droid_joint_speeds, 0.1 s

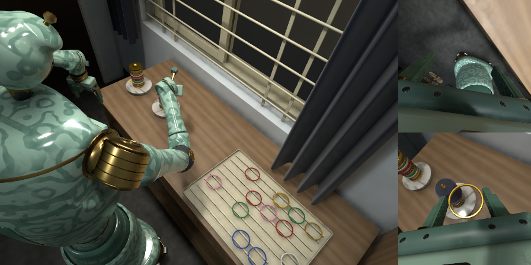R joints 44 11 -40 89 37 -78 -137, 628 -49 188, 68 27 -68, 37 -93 1, 67. L joints 80 60 -91 115 103 -94 95, 423 279 165, 1 0 -100, 17 -98 0, 110. Torso joints 318. Base. Camera -132 -501 980, 58 23 -78, 42 -90 5

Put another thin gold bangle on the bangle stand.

[0.34, -0.41, -0.11, -0.84, 0.06, 0.52, -0.58, 0.42, -0.02, -0.01, 0.00, -0.02, -0.02, 0.01, -0.01, 0.00, 0.006, 0.000, 0.000, 0.00]
